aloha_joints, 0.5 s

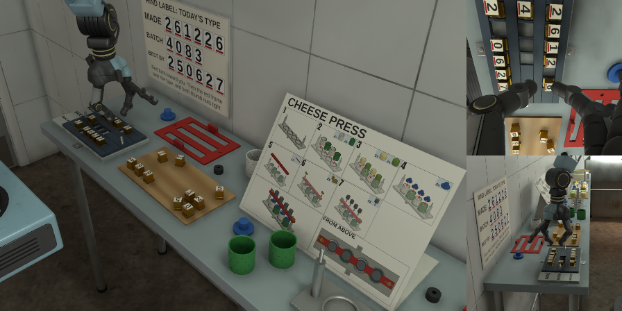R joints -35 35 0 112 -4 31 40, 576 350 87, 6 0 -100, 100 -3 6, 20, tips 0 -23 175, 30 113 166, 0 21 178, -30 112 167. Torso joints 498. Camera -25 -728 735, 59 58 -56, 71 -71 1
[-0.614, 0.605, -0.004, 1.949, -0.062, 0.544, 0.693, 0.13, 0.000, -0.023, 0.175, 0.030, 0.113, 0.166, 0.000, 0.021, 0.178, -0.030, 0.112, 0.167, 0.498]

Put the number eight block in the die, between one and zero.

[-0.436, 0.452, 0.035, 2.216, -0.081, 0.432, 0.467, 0.15, 0.000, -0.024, 0.176, 0.030, 0.124, 0.157, 0.000, 0.022, 0.178, -0.030, 0.125, 0.157, 0.498]
